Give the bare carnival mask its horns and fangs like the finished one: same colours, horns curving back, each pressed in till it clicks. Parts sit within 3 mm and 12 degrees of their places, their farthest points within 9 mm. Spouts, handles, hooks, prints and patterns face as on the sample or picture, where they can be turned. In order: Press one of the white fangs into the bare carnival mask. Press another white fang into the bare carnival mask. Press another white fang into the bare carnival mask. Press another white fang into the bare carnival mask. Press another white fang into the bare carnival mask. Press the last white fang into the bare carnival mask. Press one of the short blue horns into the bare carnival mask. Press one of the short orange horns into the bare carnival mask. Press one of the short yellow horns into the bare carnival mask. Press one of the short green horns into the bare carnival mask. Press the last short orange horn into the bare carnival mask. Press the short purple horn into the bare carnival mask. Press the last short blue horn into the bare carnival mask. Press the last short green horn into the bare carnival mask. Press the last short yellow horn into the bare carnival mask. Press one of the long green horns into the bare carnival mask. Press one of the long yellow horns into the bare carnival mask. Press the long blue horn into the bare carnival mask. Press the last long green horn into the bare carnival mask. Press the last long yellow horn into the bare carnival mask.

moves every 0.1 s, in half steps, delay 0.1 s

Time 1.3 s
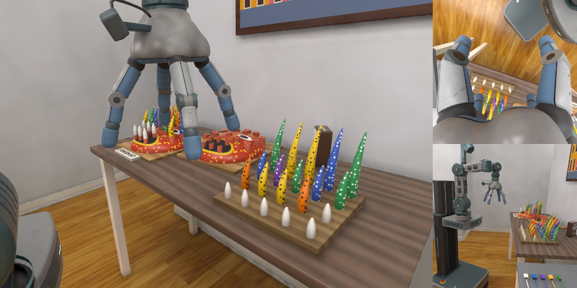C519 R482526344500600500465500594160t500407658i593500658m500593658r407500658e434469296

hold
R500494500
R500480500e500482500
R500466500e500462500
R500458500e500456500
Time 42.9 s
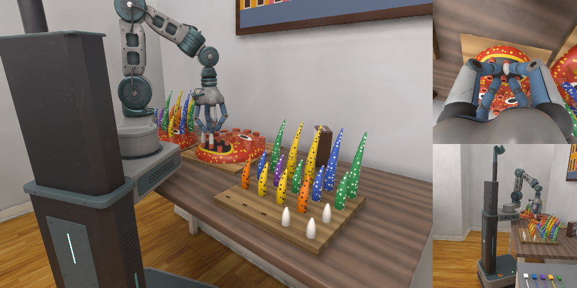C519 R492564493500600501476499597029t500476657i525500657m500524657r476500657e433461483

R520500403499508502500t500499500
R520508398499508502500e531502491
R519512395497510501500
R519512395498512499500
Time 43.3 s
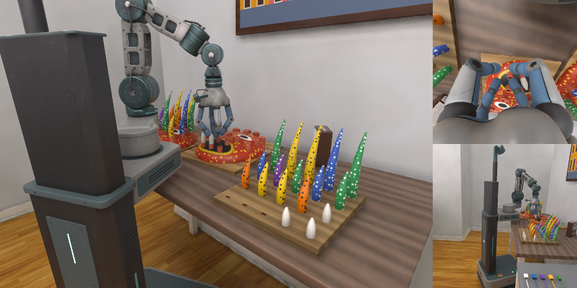C519 R497565472499600501482499598030t500475657i525500657m500524658r476500658e436461482

R526512396498514499500
R526514396498514499500
R527514399498514499500
R531512399498514499500
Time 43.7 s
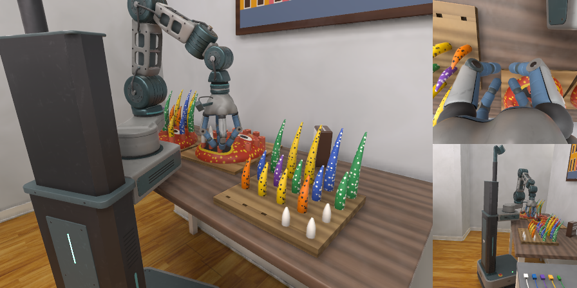C519 R502567449500600501492499600030t500475657i525500657m500524658r476500658e447462478

R535512401498514499500
R537512400498514499500
R541512402500514500500
R546512405500514500500
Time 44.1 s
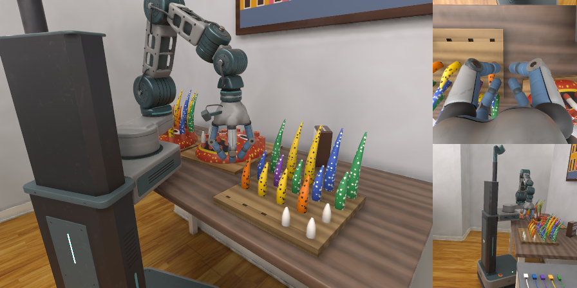C519 R510570428500600501503499600030t500475657i525500657m500524658r476500658e462464468

R549512408498514499500
R551512409498514499500
R552512410498512499500
R553514408498510499500
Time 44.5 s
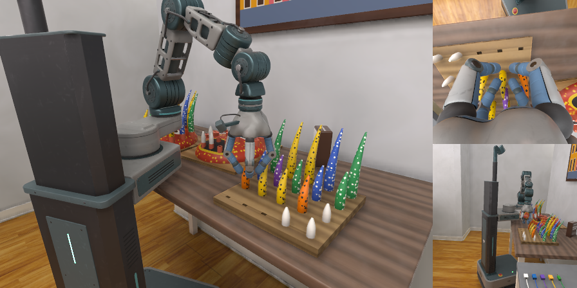C519 R520572408499600501513499599030t500475657i525500657m500524658r476500658e477470454

R554514411498510499500
R553518413498508499500
R549522422498506499500
R541528433499504497500
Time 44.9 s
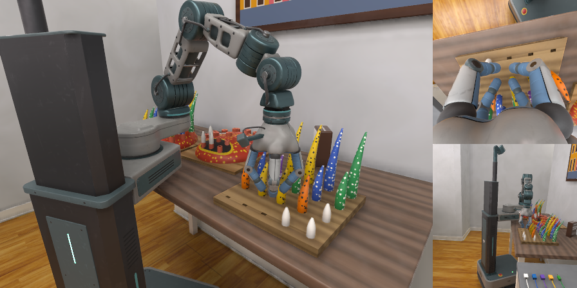C519 R532576388499600500519500598030t500475657i525500657m500524658r476500658e490478439

R526536457
R512544481
R504542497
R502536501
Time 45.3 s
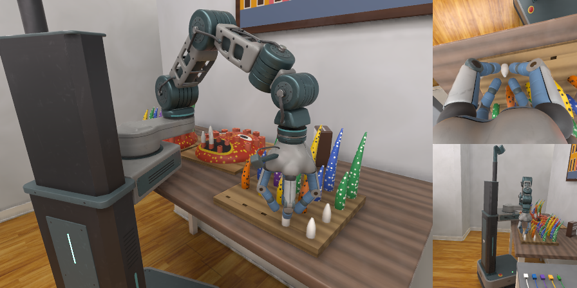C519 R537584380500600501521500598030t500475657i525500657m500524658r476500658e497485430

R502526501e501520498
R499518502e501514498
hold
hold
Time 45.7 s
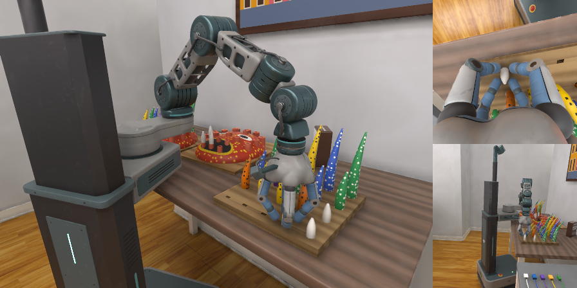C519 R537590380500600500521500598030t500475657i525500657m500524658r476500658e498488429

hold
hold
R500500500
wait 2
Rt500505500i495500500m500495500r505500500
hold
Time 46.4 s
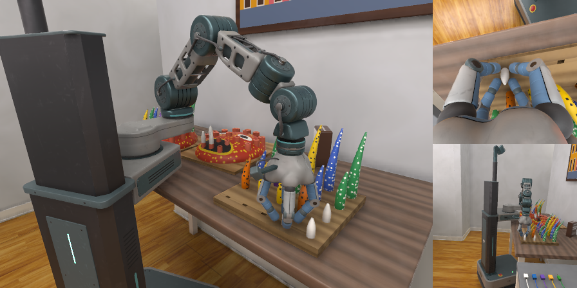C519 R537590380500600500521500598030t500475657i525500657m500524658r476500658e498488429

R501500498t500505500i495500500m500495500r505500500
Rt500505500i495500500m500495500r505500500
Rt500505500i495500500m500495500r505500500
Rt500505500i495500500m500495500r505500500
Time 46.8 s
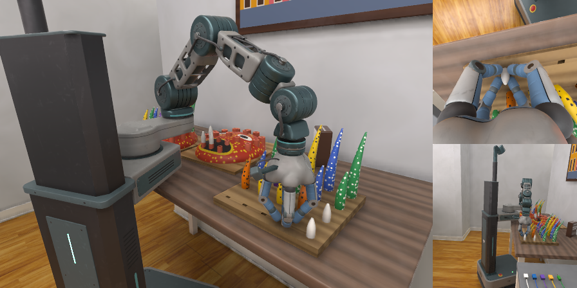C519 R537590380500600500521500598019t500481657i519500657m500519658r481500658e498488429

Rt500499500i499500500m500499500r503500500
Rt500508495i487500493m500487493r513500493
Rt500516490i475500484m500474484r525500484
Rt500522486i467500477m500466476r533500476
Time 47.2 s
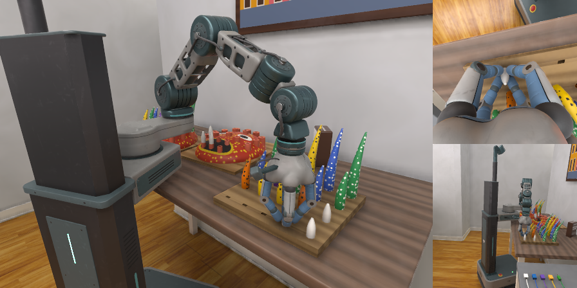C519 R537590380500600500521500598014t500484657i517500657m500516658r484500658e498488429

R500496500t500521488r532500478
R500478500r531500478
R497458505m500468478
R486450522
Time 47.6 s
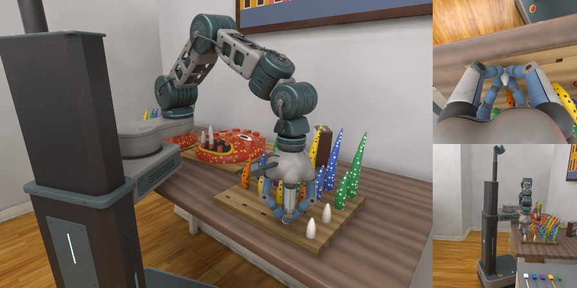C519 R537586380500600500521500598012t500485656i516500657m500515657r485500657e498487429

R475452545
R462458566
R454468582
R450478589501498503500
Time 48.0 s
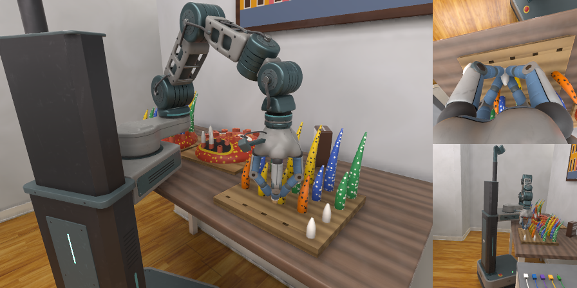C519 R531577391501600500521500598012t500485656i516500657m500516657r485500657e491479438

R449484591501496503500
R449486591
R451486592500498500500
R455488594502496501500
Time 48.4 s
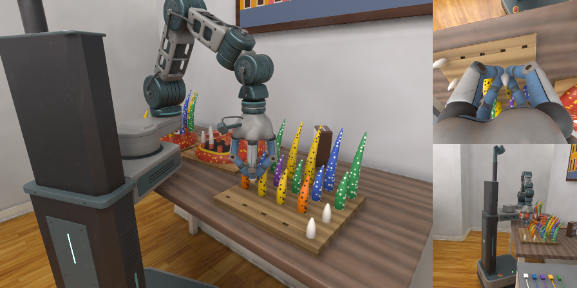C519 R520573411500600500519500598012t500485656i516500657m500516657r485500657e478471453

R459488594
R465488596502498501500
R468488598
R470488599501496503500
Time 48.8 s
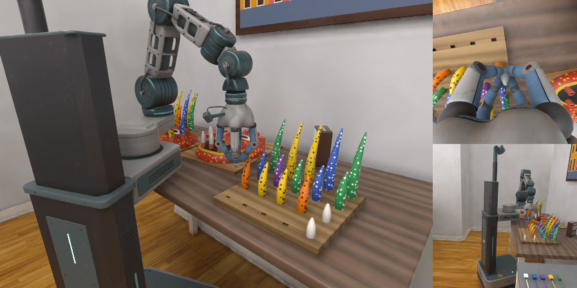C519 R511571432501600500517500599012t500485656i516500657m500516657r485500657e465465466

R474488599
R478488601502496501500
R480488602
R483488604500498500500
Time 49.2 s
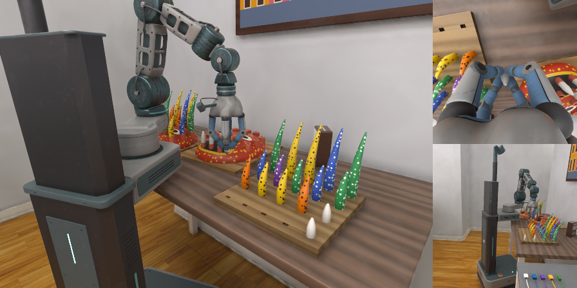C519 R505568454500600500514500599012t500485656i516500657m500515657r485500657e452462476

R486488603500498500500
R489490602502498501500
R489494597
R491502585504498500500
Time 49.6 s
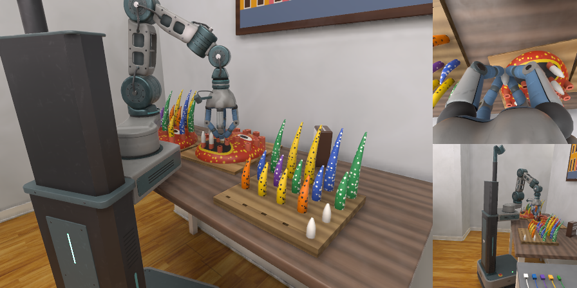C519 R502566476500600499513501599012t500485656i516500657m500515657r485500657e443461481

R491506567
R494512542
R499514524
Rt500519489
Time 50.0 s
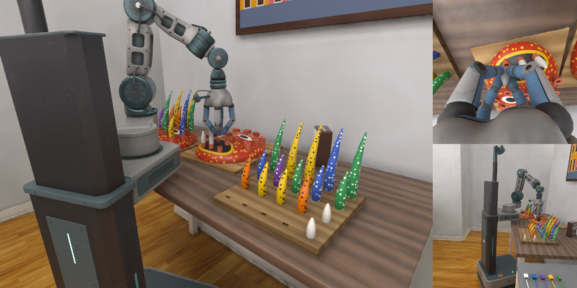C519 R500567488500600501513499599012t500485656i516500657m500515657r485500657e441462483

R499502502502500501500
hold
hold
hold
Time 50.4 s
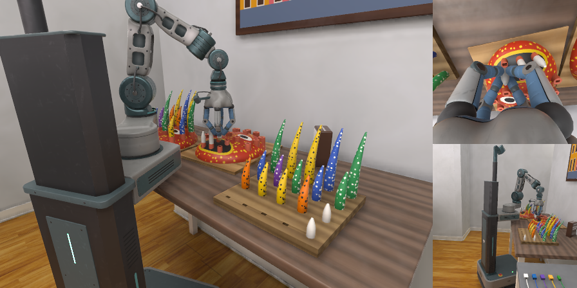C519 R500568489500600501513499599012t500485656i516500657m500515657r485500657e442462483

R498510499501500498500
R498518499502500496500
R500520500502500496500
R500518500502500496500
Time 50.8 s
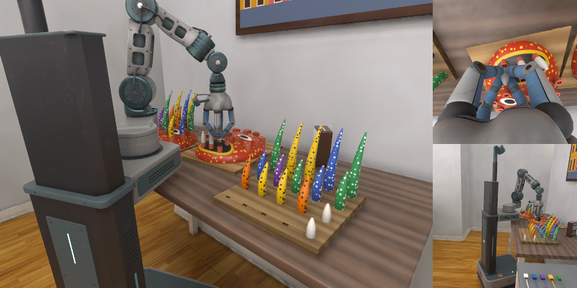C519 R500571489501600502513498599012t500485656i516500657m500515657r485500657e442462483

R498516499
R498514499
R501514498
R500514500
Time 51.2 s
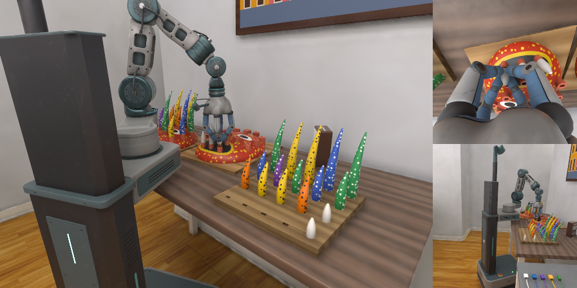C519 R500574489502600503512497599012t500485656i516500657m500515657r485500657e444462483

R500512500
R500512500
R500514500
R500516500
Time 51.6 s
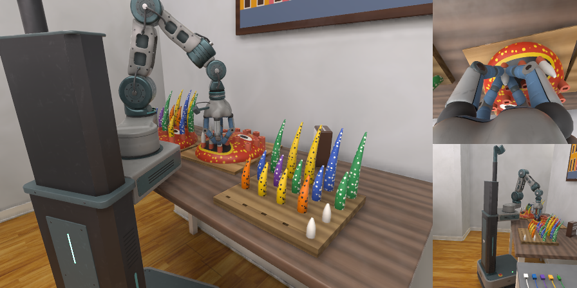C519 R500577489502600503513497599012t500485656i516500657m500515657r485500657e446463483

R500518500
R500520500t500520488
R498520499
hold
hold
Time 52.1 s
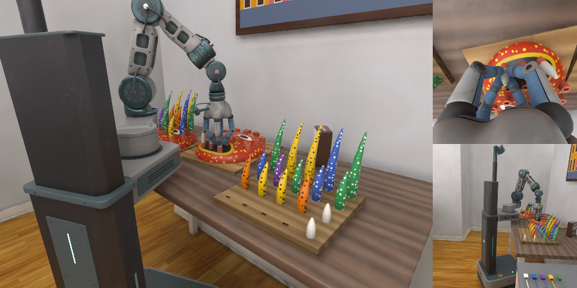C519 R500578489503600503512496599011t500485656i516500656m500515657r485500657e447463483

R498510499
R498500499
R498498499
Rt500515492i476500486m500475485r524500485
R498500499t500505498i491500496m500491496r509500496
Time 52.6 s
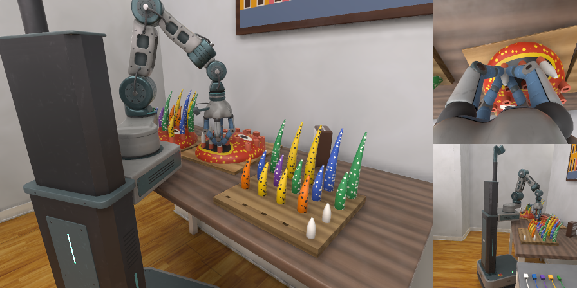C519 R500577489502600503513497599012t500485656i516500657m500516657r485500657e446463483

Rt500499500i501500500m500501500r499500500
Rt500497500i503500500m500503500r497500500
R500496500t500495499i505500499m500505499r495500499
R500476500496500503500t500493500i507500499m500507499r493500499
R501452498496500504500t500494501i505500501r493500500
R505440491496500503500r496500501
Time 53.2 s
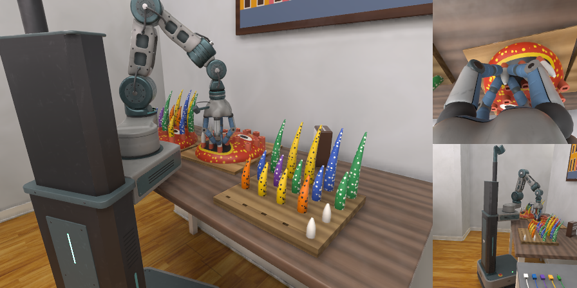C519 R500575489501600502513498599023t500479656i521500656m500521657r479500657e445462483

R512442477m500501501
R522460448i501500500
R532480420499502502500
R540496404
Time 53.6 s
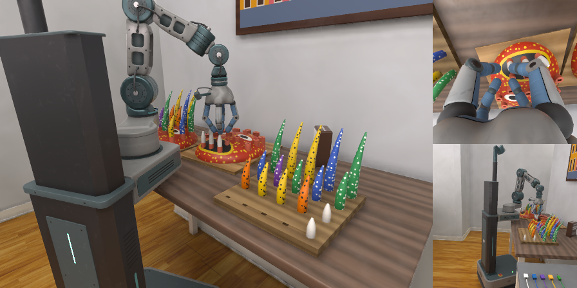C519 R502564483501600500513500599030t500476657i524500658m500525657r475500658e440461483

R540504399
R541504397500502500500
R541504397
R541506397498502499500e557514464
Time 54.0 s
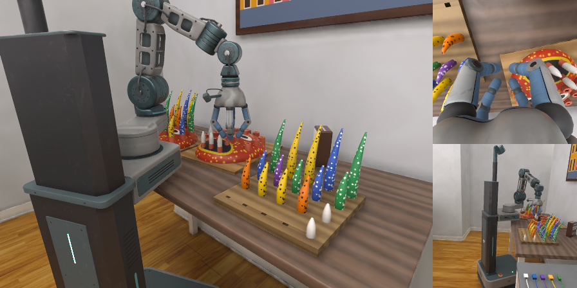C519 R511563462500600501514499599030t500476657i525500657m500524658r475500658e452462479

R540506399498502499500
R537506400498504499500
R540506399
R540506399498502499500
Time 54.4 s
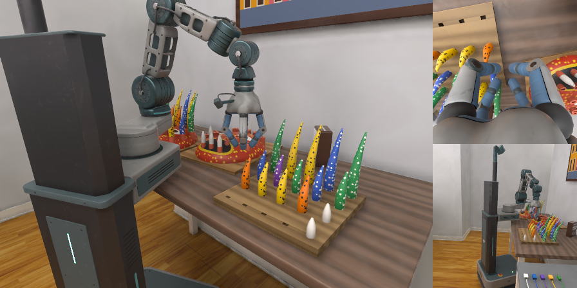C519 R520565440500600501516499599030t500476657i525500657m500524658r475500658e465465470

R540504399498502499500
R540506399500502500500
R541506397500504500500
R540506399
